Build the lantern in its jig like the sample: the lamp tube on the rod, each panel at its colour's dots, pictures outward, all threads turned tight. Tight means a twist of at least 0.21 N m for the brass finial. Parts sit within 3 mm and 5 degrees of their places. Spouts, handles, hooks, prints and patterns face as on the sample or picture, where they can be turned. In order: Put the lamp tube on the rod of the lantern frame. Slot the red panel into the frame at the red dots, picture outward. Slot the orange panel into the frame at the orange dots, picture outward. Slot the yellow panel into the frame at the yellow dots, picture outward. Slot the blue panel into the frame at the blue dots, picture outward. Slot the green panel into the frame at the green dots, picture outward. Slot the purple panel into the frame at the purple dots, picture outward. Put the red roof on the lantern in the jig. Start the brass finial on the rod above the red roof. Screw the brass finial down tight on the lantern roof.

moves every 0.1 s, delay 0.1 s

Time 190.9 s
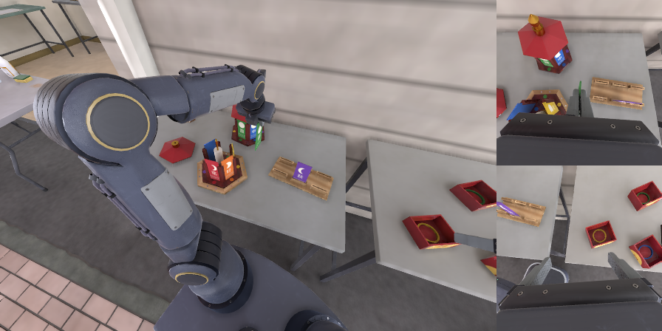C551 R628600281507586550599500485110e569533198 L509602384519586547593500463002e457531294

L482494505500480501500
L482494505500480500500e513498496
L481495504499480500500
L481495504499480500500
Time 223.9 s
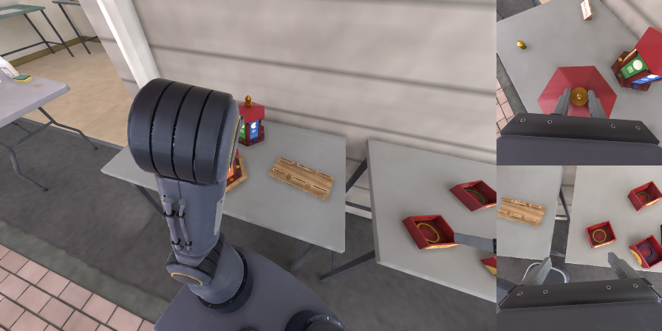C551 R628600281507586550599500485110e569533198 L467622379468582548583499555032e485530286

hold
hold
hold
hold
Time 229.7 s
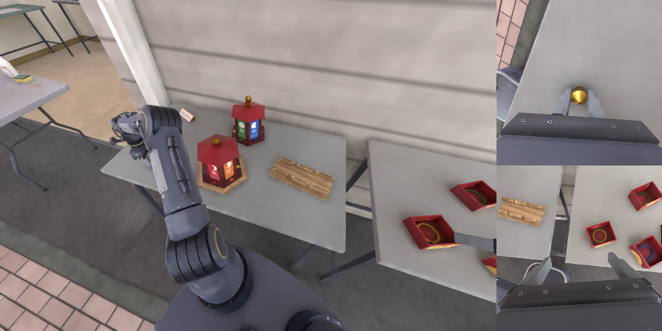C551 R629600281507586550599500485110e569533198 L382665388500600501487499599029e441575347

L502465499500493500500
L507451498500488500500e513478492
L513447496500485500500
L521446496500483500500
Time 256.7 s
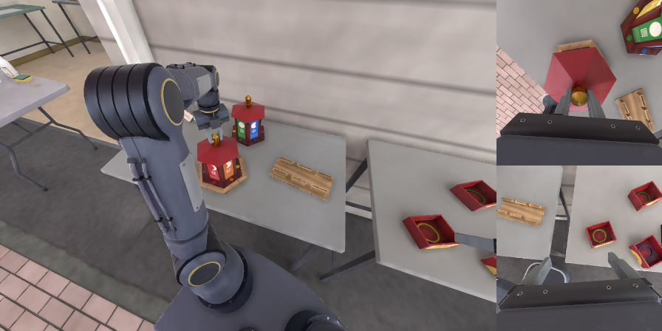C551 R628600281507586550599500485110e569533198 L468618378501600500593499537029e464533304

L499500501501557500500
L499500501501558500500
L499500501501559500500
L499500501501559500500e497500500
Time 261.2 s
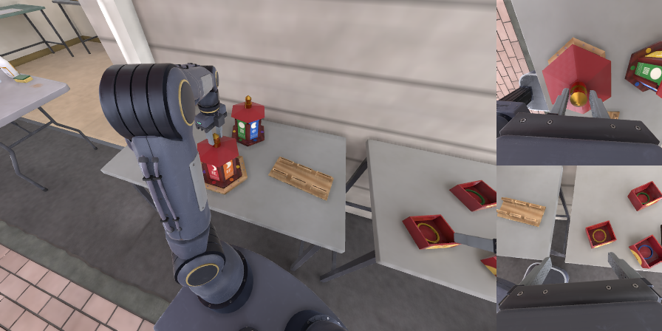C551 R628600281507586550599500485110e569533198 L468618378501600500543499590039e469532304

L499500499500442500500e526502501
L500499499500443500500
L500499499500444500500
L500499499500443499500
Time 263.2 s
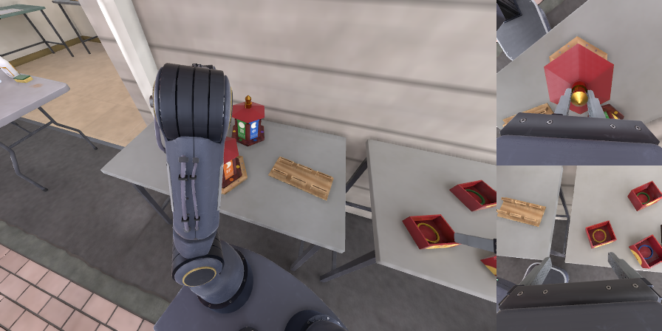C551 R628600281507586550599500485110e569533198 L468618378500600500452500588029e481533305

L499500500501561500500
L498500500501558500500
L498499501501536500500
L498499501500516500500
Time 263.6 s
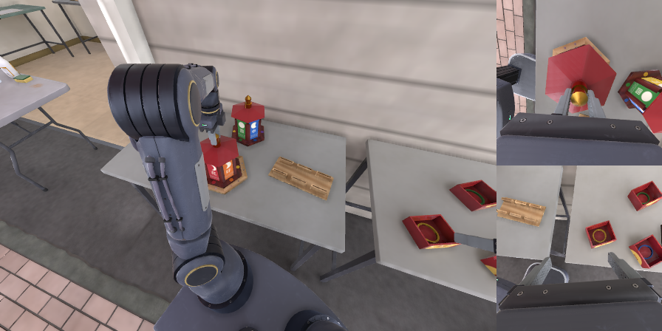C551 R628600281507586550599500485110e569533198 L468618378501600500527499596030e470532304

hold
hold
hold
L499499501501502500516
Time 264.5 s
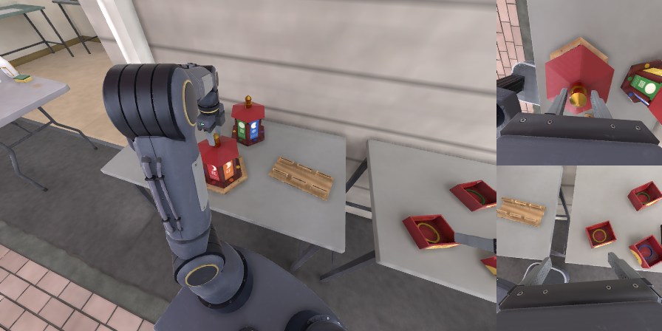C551 R628600281507586550599500485110e569533198 L468618378501600501534499594045e469532304

hold
hold
L499483499500500500535
L497467499
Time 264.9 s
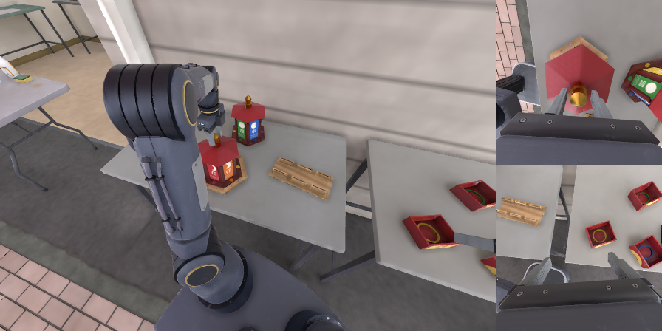C551 R628600281507586550599500485110e569533198 L468618378501600500534499594045e468532303

L486461495
L473464490
L459472487500499500500
L453482485
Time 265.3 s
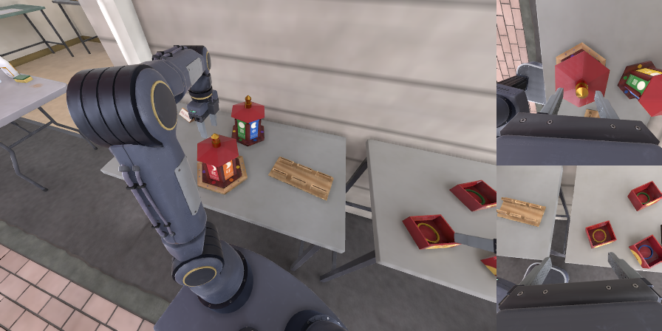C551 R628600281507586550599500485110e569533198 L462604376501600501534499594068e460531299

L453490485
L460494486
L471496490e466510490
L481497493
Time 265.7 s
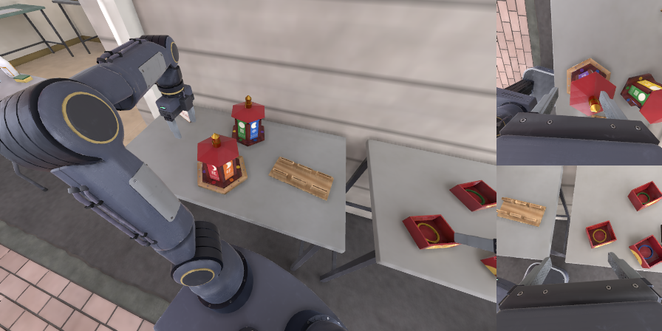C551 R629600281507586550599500485110e569533198 L445599370501600501534499594080e443534292

L491499497
hold
hold
hold
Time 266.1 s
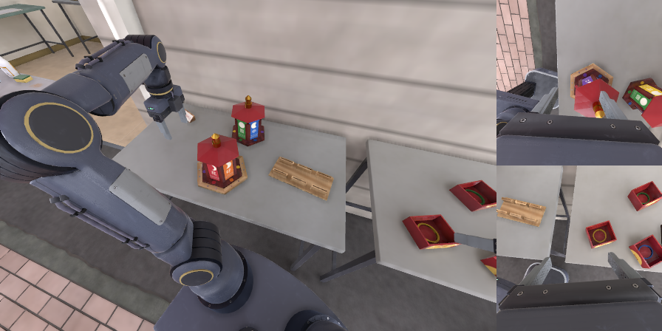C551 R629600281507586550599500485110e569533198 L439598369501600501534499594080e437536290

hold
hold
hold
L501499499
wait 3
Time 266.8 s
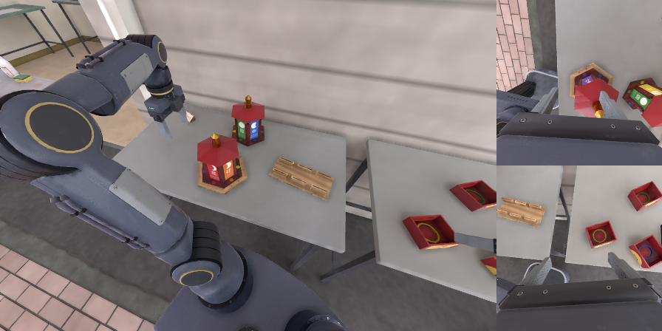C551 R629600281507586550599500485110e569533198 L440598369501600500534499594080e437536290

hold
L500500499
hold
hold
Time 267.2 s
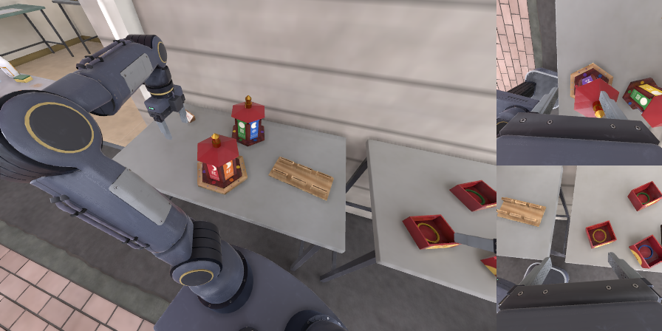C551 R629600281507586550599500485110e569533198 L440598369501600500534499594080e437536290

hold
hold
hold
hold
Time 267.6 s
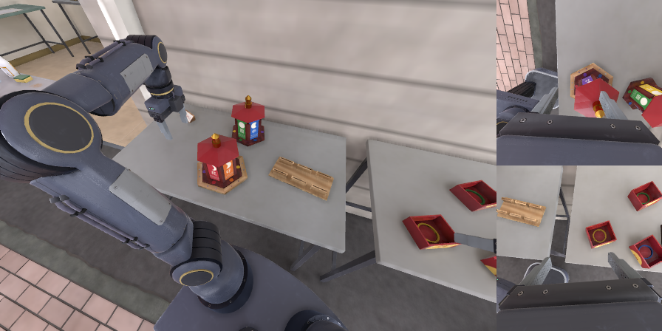C551 R629600281507586550599500485110e569533198 L440598369501600500534499594080e437536290

done
